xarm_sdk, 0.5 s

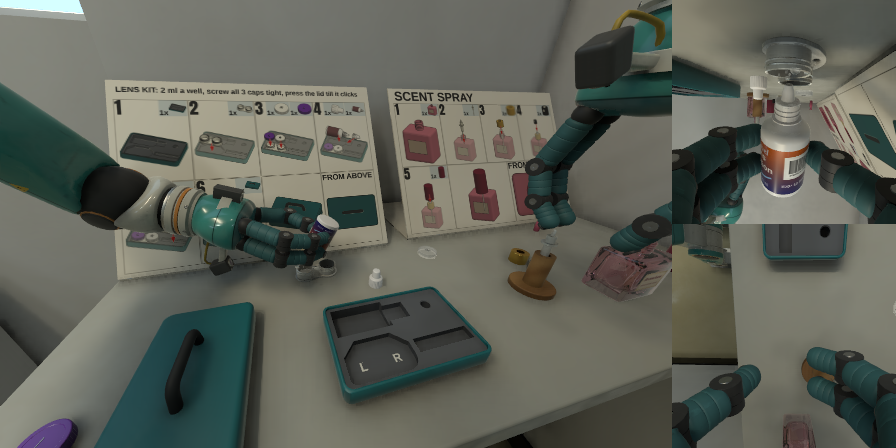R 313 -289 131, -1 0 -100, 100 6 -1, 32, tips 0 -25 145, 12 24 147, -12 24 147. L 464 -63 66, -13 -95 -27, 99 -14 0, 26, tips 0 22 145, 12 -21 146, -12 -21 147. Base. Head -14 26. Camera 194 -23 216, 87 -22 -44, -25 -97 0
right.set_servo_cartesian([313.2, -288.5, 130.6, -179.7, -0.1, 93.2])
right.set_gripper_position(216)
right.move_thumb(0.0, -25.1, 145.5)
right.move_index(11.5, 24.0, 146.7)
right.move_middle(-11.5, 24.0, 146.7)
left.set_servo_cartesian([464.0, -62.5, 65.9, -179.9, 74.1, 82.1])
left.set_gripper_position(173)
left.move_thumb(0.0, 21.8, 145.0)
left.move_index(11.5, -20.8, 146.2)
left.move_middle(-11.5, -21.2, 146.7)
base.move(0.0, 0.0, 0.0)
head.move(-14.2, 25.8)

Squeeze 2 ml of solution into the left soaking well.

right.set_gripper_position(217)
right.move_thumb(0.0, -25.9, 145.5)
right.move_index(11.5, 24.1, 146.7)
right.move_middle(-11.5, 23.7, 146.5)
left.set_servo_cartesian([464.0, -62.5, 66.0, -180.0, 74.1, 82.1])
left.set_gripper_position(75)
left.move_thumb(0.0, 9.4, 140.5)
left.move_index(11.5, -10.1, 142.5)
left.move_middle(-11.5, -12.0, 144.3)
head.move(-14.3, 25.7)
